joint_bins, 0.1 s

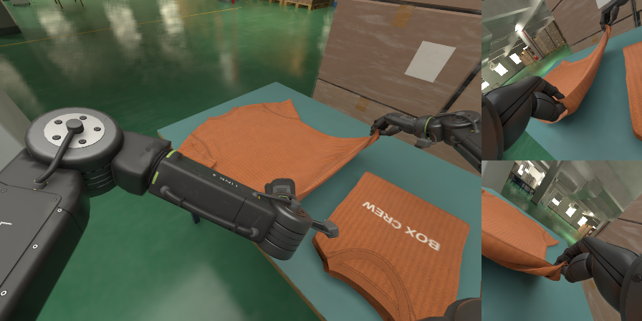R joints 54 72 -55 51 -41 47 114, 576 -569 130, 37 20 -91, 88 24 41, 0, tips 7 44 100, 19 44 105, 2 51 108, -10 40 103, -23 42 92. L joints 96 -7 -108 113 35 -81 121, 387 -188 129, 20 -24 -95, -93 25 -26, 0, tips 13 -45 99, 18 -52 106, 2 -43 104, -11 -42 103, -23 -43 92. Torso joints 687. Base. Head -12 45. Camera 133 -20 559, 69 -15 -71, -21 -98 0

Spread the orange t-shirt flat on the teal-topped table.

125 129 127 128 128 127 126 0 128 128 128 128 128 128 128 128 128 128 128 128 128 128 128 125 125 127 125 128 128 128 0 128 128 128 128 128 128 128 128 128 128 128 128 128 128 128 128 128 128 128 128 128
